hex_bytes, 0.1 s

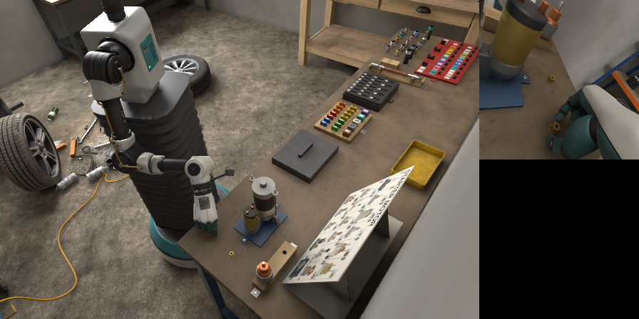R -179 953 566, 1 99 -12, 15 -12 -98, 14, tips 15 26 124, 15 67 126, 6 43 70, -10 41 64, -21 39 59. Base. Camera 970, -7 73 68, 100 10 0

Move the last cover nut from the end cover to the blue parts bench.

7FA8117DA800800800D5980080080080080080080080080080080480E800800800800800800
